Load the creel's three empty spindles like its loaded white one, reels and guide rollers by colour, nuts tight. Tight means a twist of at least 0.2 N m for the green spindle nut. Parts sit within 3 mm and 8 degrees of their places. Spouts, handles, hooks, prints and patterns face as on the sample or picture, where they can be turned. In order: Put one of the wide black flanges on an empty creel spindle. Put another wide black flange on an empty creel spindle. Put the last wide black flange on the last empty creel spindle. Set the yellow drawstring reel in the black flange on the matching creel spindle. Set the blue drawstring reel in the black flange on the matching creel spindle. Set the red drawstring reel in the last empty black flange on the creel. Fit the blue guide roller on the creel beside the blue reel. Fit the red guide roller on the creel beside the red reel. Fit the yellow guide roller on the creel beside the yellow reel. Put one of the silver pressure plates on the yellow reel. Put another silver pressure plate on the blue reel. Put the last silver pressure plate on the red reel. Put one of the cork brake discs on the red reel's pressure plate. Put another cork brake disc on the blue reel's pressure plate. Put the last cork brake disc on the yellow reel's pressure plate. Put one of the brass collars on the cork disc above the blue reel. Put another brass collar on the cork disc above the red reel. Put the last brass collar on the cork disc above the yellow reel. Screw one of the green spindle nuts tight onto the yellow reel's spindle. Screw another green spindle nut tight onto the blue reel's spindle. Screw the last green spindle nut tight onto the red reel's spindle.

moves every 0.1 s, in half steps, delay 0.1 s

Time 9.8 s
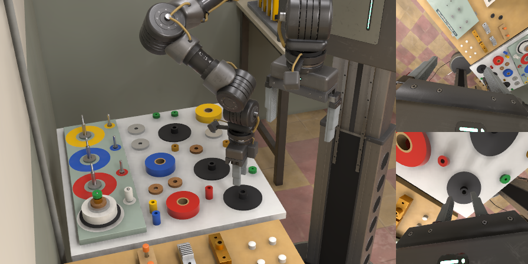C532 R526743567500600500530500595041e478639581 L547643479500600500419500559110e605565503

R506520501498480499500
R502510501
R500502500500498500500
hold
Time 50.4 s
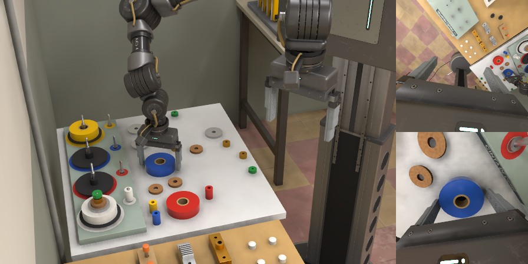C532 R467756605500600500404500527092e456651654 L546643479500600500419500559110e605565503

hold
hold
hold
R501500498500500500490
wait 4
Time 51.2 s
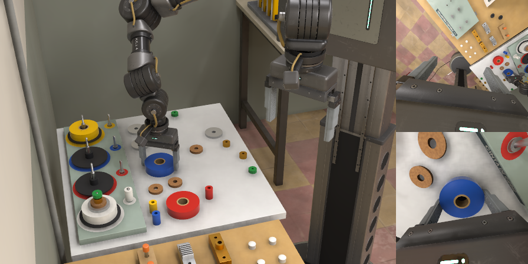C532 R467756604500600500404500527091e456651654 L546643479500600500419500559110e605565503

hold
R502482501
R499460502
R488436501
R476420503
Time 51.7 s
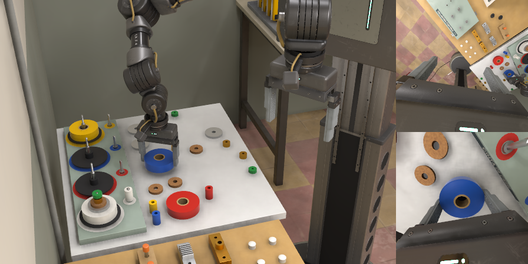C532 R467750605500600500404500527091e455649655 L546643479500600500419500559110e605565503

R454424506
R431436508
R415452508
R406464508
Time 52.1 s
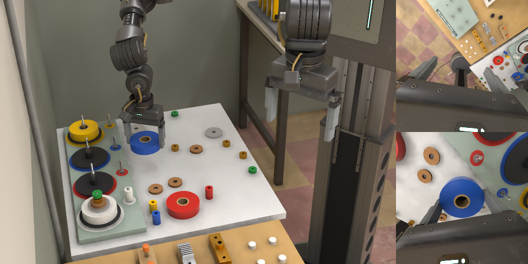C532 R455735606500600500404500527091e453640660 L546643479500600500419500559110e605566503

R402474511
R403480509
R403482509e495482484
R403482509
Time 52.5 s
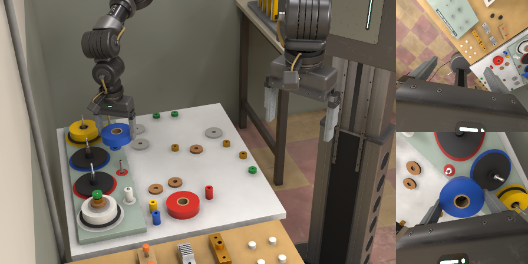C532 R431729608501600500404501527091e452635659 L546643480500600500419500559110e605565503

R410486508
R422494507
R445502506
R467506503
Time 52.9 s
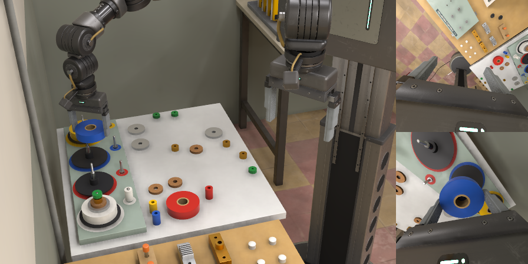C532 R415728610501600500404501527091e451634652 L546643479500600500419500559110e605565503

R487504503
hold
R502500501
hold
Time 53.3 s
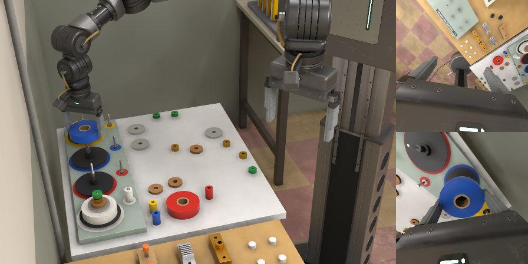C532 R413729610500600500404500527091e451634650 L546643479500600500419500559110e605565503

hold
hold
R501510498
R503522499
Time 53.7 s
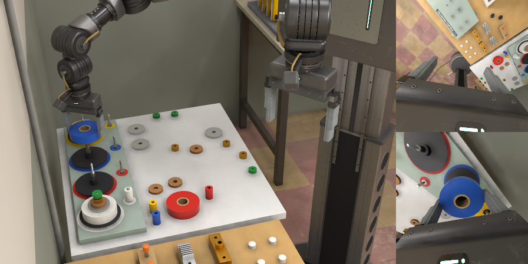C532 R413730610500600500404500527091e451635650 L546643479500600500419500559110e605566503

R502532501
R500538500
R500546500
R500548500
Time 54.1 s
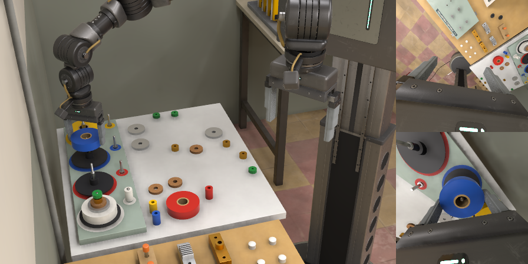C532 R413738610500600500404500527091e452640647 L546643480500600500419500559110e605565503

R500540500
R501526498
R502510501
R502502501
